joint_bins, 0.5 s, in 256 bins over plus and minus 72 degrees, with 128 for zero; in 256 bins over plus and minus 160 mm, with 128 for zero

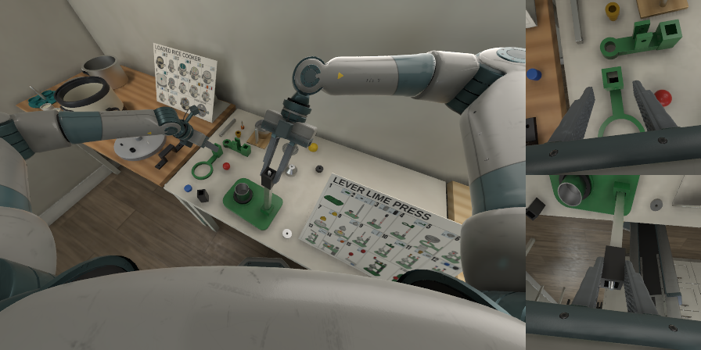R joints 91 29 -94 115 -58 72 111, 393 -7 278, -49 29 -82, -51 -86 0, 31. L joints 79 53 -104 106 -120 47 36, 656 270 94, 40 -21 -89, -47 -88 0, 62. Torso joints 774. Base. Camera 125 4 704, 53 2 -85, 4 -100 0

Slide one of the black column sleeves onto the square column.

114 126 120 123 114 121 122 42 128 128 128 128 128 128 128 124 128 128 128 128
